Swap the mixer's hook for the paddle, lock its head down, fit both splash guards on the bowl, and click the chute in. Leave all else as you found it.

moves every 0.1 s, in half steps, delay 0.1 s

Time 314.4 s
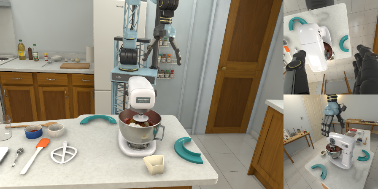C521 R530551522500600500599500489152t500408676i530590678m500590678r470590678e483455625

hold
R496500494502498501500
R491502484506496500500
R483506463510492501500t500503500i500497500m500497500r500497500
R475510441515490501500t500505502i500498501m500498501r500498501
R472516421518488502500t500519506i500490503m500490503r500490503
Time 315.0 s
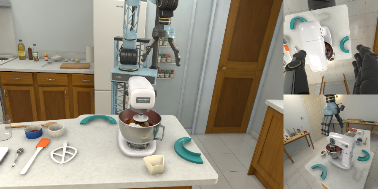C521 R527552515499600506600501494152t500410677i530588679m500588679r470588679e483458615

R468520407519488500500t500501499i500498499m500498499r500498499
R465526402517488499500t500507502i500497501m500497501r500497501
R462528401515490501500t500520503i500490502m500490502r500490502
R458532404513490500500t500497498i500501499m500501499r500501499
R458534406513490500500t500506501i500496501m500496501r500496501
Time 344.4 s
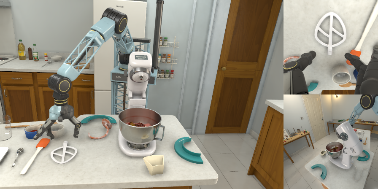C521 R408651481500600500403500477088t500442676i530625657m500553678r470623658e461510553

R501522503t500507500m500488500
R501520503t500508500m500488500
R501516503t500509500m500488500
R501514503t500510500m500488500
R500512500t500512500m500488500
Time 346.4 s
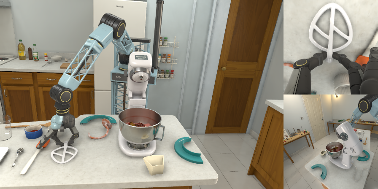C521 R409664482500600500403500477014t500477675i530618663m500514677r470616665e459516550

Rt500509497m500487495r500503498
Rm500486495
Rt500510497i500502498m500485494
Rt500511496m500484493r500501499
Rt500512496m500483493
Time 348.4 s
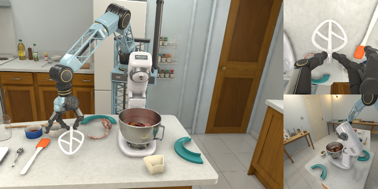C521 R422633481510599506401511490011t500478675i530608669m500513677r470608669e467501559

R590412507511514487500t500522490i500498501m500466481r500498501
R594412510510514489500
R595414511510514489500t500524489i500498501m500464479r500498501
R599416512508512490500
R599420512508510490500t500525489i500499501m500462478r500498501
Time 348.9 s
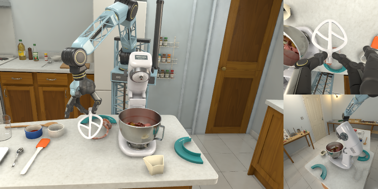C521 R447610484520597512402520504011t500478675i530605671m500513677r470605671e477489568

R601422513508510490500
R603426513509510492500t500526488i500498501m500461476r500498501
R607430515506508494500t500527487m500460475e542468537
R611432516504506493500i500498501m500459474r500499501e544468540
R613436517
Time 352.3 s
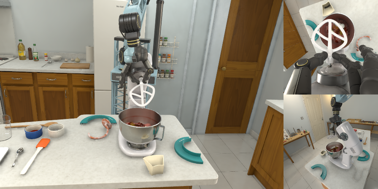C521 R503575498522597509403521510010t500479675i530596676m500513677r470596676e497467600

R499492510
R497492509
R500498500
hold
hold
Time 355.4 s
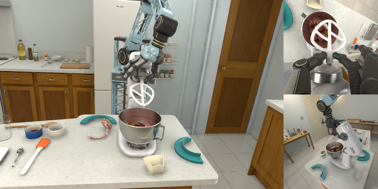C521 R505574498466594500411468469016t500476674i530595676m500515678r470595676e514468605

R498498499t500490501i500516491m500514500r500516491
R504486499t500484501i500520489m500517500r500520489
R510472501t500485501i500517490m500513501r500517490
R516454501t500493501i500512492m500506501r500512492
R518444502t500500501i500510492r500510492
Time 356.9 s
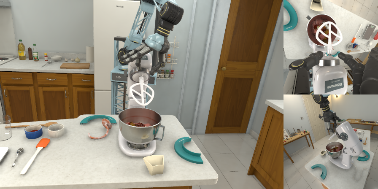C521 R510560498466594500411468468061t500457679i530616664m500542681r470616664e513466609

Rt500451497i500479512m500548497r500481511
Rr500489506
Rt500480494m500519496r500498500
hold
hold
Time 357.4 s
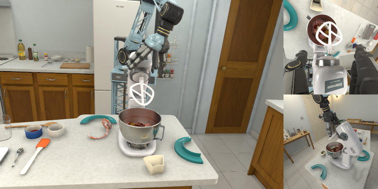C521 R510560498466594500411468468152t500409676i530589681m500590678r470590680e513466609

R499486502497500497500i500506496r500506496
R499472504490502492500t500501500i500500498m500498500r500499498
R493450515482504485500t500505500i500496497m500495500r500496498
R489436528475506479500r500495498
R484436541474506477500t500505500m500496500e436454597
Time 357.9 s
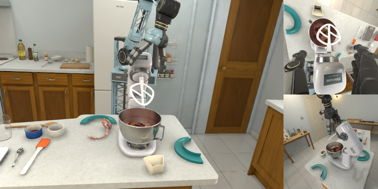C521 R509551501475596490407473474151t500412676i530584679m500586679r470585679e505460619

R481446551476506477500i500499499r500498499
R482458555479506480500t500507502i500497501m500497501r500498501
R478464558481506481500t500499500i500499501m500500499r500499500
R478470560482506479500t500504502i500497501m500498501r500498501
R483476564482506479500t500498499i500501499m500501499r500501499
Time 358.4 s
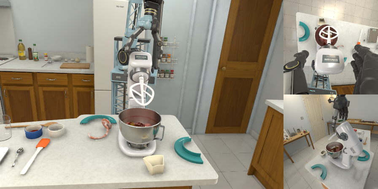C521 R504540515493595471402487484144t500416677i530583679m500583679r470583679e483451645

R485482564484504480500t500501500i500500499m500499500r500501500
R487486557485504482500t500508502i500497501m500496501r500497501e428500583
R490492543490504486500t500498499i500501500m500501500r500500499e453502564
R496496526494502492500m500501499r500500499e477502539
Rt500495498m500502499
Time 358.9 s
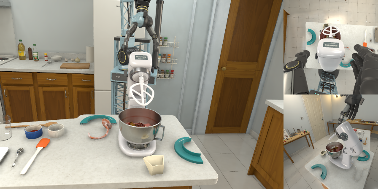C521 R502537527505591460401500488142t500417677i530582679m500583679r470582678e467451664

hold
hold
R500500500500500500500
hold
hold
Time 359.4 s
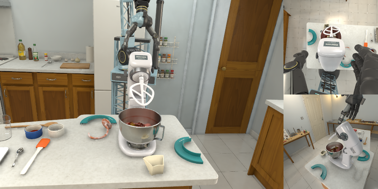C521 R502537527505591460401500488145t500414676i530583678m500583678r470583678e467451665

hold
R500512494t500503500i500499500m500499500r500498500
R501526490t500506500i500496500m500495500r500495500
R501544484r500495500
R501554479i500496500m500496500r500495500
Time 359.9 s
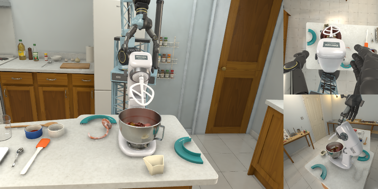C521 R502542525505592460401500488136t500419676i530580679m500579678r470579678e469451662

R499558477t500502500i500496500m500496500r500495500
R501556477i500496500m500496500
R503550480t500502500i500497500
R501540484t500503500i500496500m500497500r500498500
R500530487t500503500m500496500r500495500
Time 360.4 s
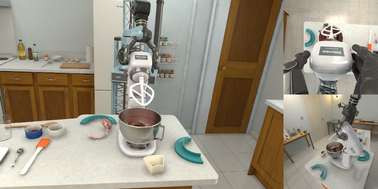C521 R502556520505592460401500487128t500422676i530574679m500574678r470574678e476450653

R499520491t500503500i500496500m500496500r500495500
Rt500503500i500496500m500496500r500495500
R500502500t500503500m500495500r500495500
Rt500503500i500496500m500495500r500495500
Rt500503500i500496500m500495500r500495500
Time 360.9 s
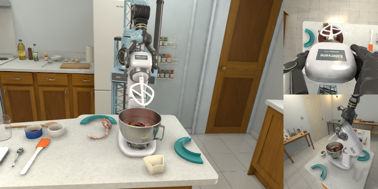C521 R502559519505591460401500488117t500427676i530569678m500567678r470567678e477450651

Rt500504500i500496500m500495500r500500501
Ri500496500m500499500
Rt500504499i500496499m500501500
Rt500504500i500496500r500501500
Rt500504500i500495500
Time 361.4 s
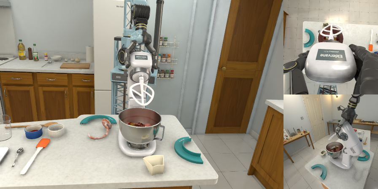C521 R502558519505591460401500488112t500432676i530562678m500567678r470569678e477450651

Rt500499500i500495500
Rt500515501i500492501m500491501r500493501
Rt500533499i500483500m500482501r500483501
Rt500547494i500476499m500474500r500476500
Ri500476499
Rt500545493i500474498m500473499r500475499
hold
Rr500475500
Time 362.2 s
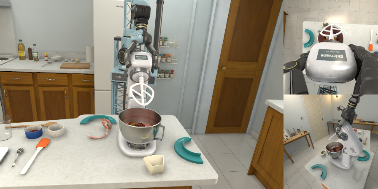C521 R502559519505591460401500488106t500436676i530561678m500565678r470567678e477450651

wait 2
R499502491504500499500
R501506479511500499500
R503514461518500502500
R506522445525500502500
R507530435529500501500
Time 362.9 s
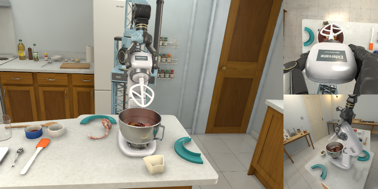C521 R503560515504595468401499487106t500436676i530561678m500565678r470567678e486452640

R507534435533500503500e560534377
R505536441533500503500e541540372
R504540442533500503500e524546373
R505544447533500503500e513554374
R504548449533500503500e499560375
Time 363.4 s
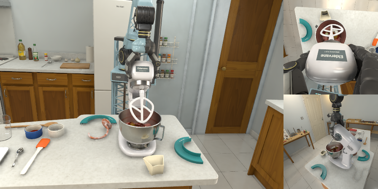C521 R505570498500600498401499487106t500436676i530561678m500565678r470567678e497464606

R504550455531500502500e491566381
R503550459531500502500e485570387
R503548465528500503500e491574396
R502550469528500503500
R503550473527500503500e499584409
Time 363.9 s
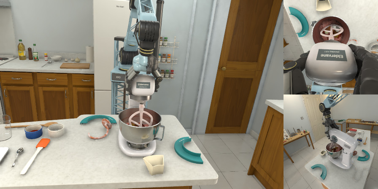C521 R506584487496596527401499487106t500436676i530561678m500565678r470567678e496484575

R501544479523500501500e495572427
R501534485516500501500e496556448
R500522494510500501500e501538466
R499516496506500500500
R499510497504500499500
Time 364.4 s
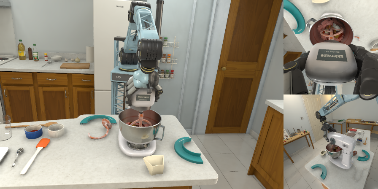C521 R507594482494590543401500487106t500436676i530561678m500565678r470567678e496499562

R498508499504500499500
R498506499
R498506499503500499500
R497504501
R498504499502500501500
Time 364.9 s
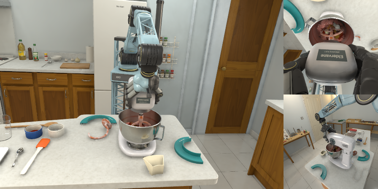C521 R507596481494588547401500487106t500436676i530561678m500565678r470567678e496502559

hold
R497504501
hold
hold
hold
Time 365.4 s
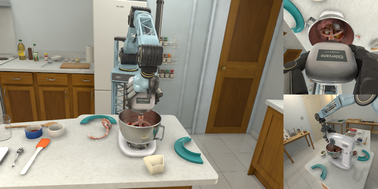C521 R507596481494588547401500487106t500436676i530561678m500565678r470567678e496502559

hold
Rt500532498i500482500m500481501r500482501
R500502500t500509500i500495500m500495500r500495500
Rt500499500i500501500m500501500r500501500
hold
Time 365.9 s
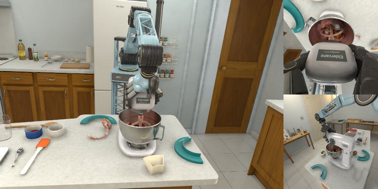C521 R507596481493588547401500487108t500435675i530562678m500566678r470568678e496503559

Rr500501500
Rt500500501i500501500m500501500
Rt500498500i500503500m500503500r500503500
Rt500492500i500510500m500507500r500507500
Rt500489500i500511500m500509500r500510500
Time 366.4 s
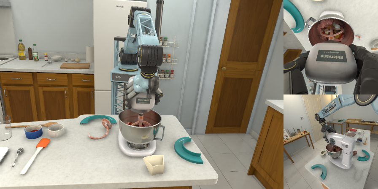C521 R507596481494588547401500487114t500432676i530565678m500569678r470570678e496503559

Rt500488500i500512500m500510500r500511500
Rt500489500i500511500m500511500r500511500
Rt500491500i500511500m500511500r500510500
Rt500490501i500511500m500509501r500508500
Rt500491501i500509500m500506500
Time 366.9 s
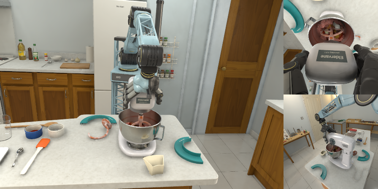C521 R507596481494588547401500487147t500416676i530584678m500586678r470588678e496503559

Rt500493500i500505500
R500498500499500497500
R501488498495502490500
R503478497489502482500
R504468499483502475500
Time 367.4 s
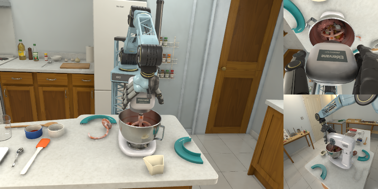C521 R508595481498589545401504488152t500407676i530591678m500590678r470591678e493499560

R506466506481502475500
R500474525487502483500
R496486543
R496492549
R495492547501500498500
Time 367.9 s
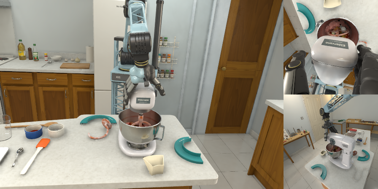C521 R508589486512593536402517488152t500407676i530591678m500590678r470591678e488486572

R494492538
R494492530
R497492528
R497492528
R496492524
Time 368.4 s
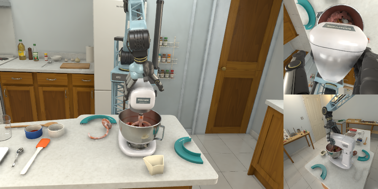C521 R507587495512593536402518487152t500407676i530591678m500590678r470591678e487480578

R495494521r500499500
R496496518
R497498514
hold
hold
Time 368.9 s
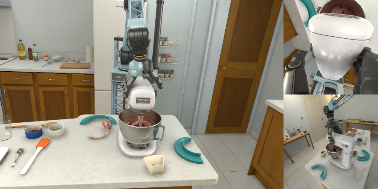C521 R507586499512593536403518486152t500407676i530591678m500590678r470591678e487478581

hold
R498500506502506501500
hold
Rr500498501
hold
